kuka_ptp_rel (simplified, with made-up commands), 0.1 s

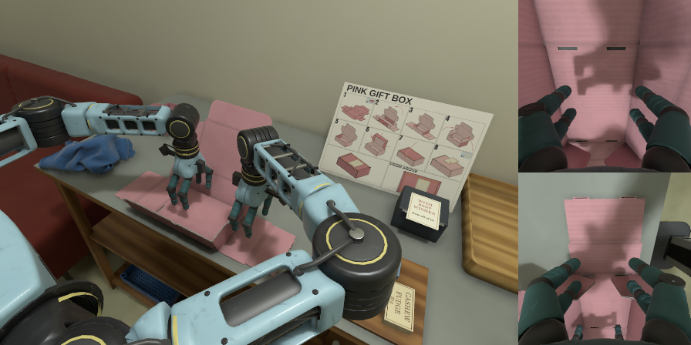R joints 102 43 -103 99 99 -82 -125, 488 -165 79, 0 4 -100, -100 0 0, 65, tips 19 -40 131, 19 40 131, -19 41 131, -19 -43 131. L joints 85 18 -86 81 85 -91 -117, 506 31 56, 1 0 -100, 100 -1 1, 85, tips 18 49 131, 19 -53 130, -19 -50 131, -19 46 131. Torso joints 603. Base. Camera 63 -389 614, 70 34 -63, 48 -88 5

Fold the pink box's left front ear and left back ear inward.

R: PTP_REL {A1 0.26, A2 -3.22, A3 1.00, A4 -1.58, A5 0.84, A6 -0.75, A7 1.72}
R: GRIP(43.8)
R: SET_thumb({thumb_x 0.0, thumb_y 2.8, thumb_z 0.1})
R: SET_index({index_x 0.0, index_y -2.7, index_z 0.0})
R: SET_middle({middle_x 0.0, middle_y -2.8, middle_z 0.0})
R: SET_ring({ring_x 0.0, ring_y 2.4, ring_z 0.0})
L: PTP_REL {A1 1.93, A2 2.94, A3 0.68, A4 4.56, A5 2.40, A6 -1.58, A7 5.76}
L: GRIP(93.9)
L: SET_index({index_x 0.0, index_y 1.6, index_z 0.4})
L: SET_middle({middle_x 0.0, middle_y 1.6, middle_z -0.1})
L: SET_ring({ring_x 0.0, ring_y -1.0, ring_z -0.5})
